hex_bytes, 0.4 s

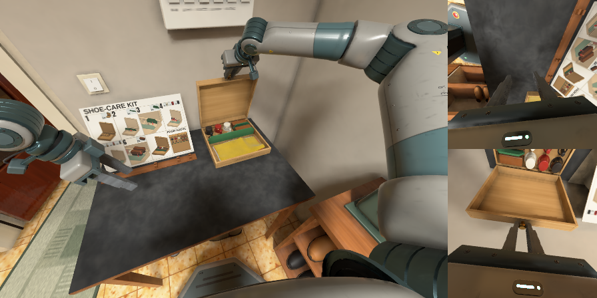R 25 254 718, -25 65 72, -94 0 -33, 21. L -296 399 259, 29 94 20, -57 0 82, 60. Head -11 46. Camera 598, 0 72 69, 100 0 0

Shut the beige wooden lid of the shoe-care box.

9D97F76C58008247E5E6A7FC7FC7FF80080080088C800800
